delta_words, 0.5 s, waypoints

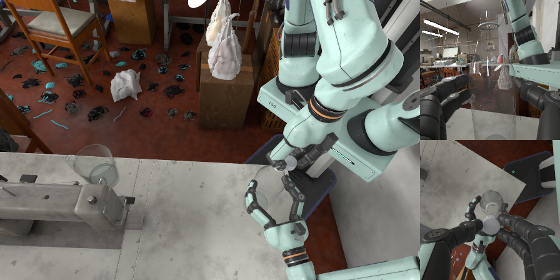R 217 485 279, 0 100 -1, 91 0 40, 24, tips 0 -24 175, 15 23 177, -15 23 177. L 211 651 288, -23 -5 97, 97 0 23, 81, tips 0 56 176, 15 -47 178, -15 -47 178. Camera 850, 5 83 56, 100 -6 0

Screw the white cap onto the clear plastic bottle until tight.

R left 6 down 23 away 19 close 17t500520493i500484494m500485496 L right 0 close 15t500493500i500505499m500508499
